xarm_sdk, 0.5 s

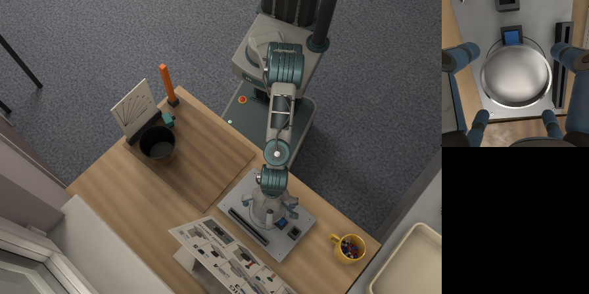R 593 257 105, 0 0 -100, 39 -92 0, 129, tips 0 -74 158, 74 0 158, 0 74 158, -74 0 158. Base. Camera 967 345 1405, -34 -23 -91, -46 89 -5
arm.set_servo_cartesian([593.4, 257.2, 105.3, -179.7, 0.2, 22.8])
arm.set_gripper_position(684)
arm.move_thumb(0.0, -73.8, 157.6)
arm.move_index(73.5, 0.0, 157.7)
arm.move_middle(0.0, 74.3, 158.0)
arm.move_ring(-73.6, 0.0, 157.8)
base.move(0.0, 0.0, 0.0)

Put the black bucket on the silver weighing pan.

arm.set_servo_cartesian([587.1, 209.9, 131.6, -180.9, -8.9, 23.4])
arm.set_gripper_position(845)
arm.move_thumb(0.0, -88.8, 157.6)
arm.move_index(89.5, 0.0, 157.7)
arm.move_middle(0.0, 89.5, 157.6)
arm.move_ring(-89.6, 0.0, 157.8)
base.move(0.2, 0.0, 0.0)
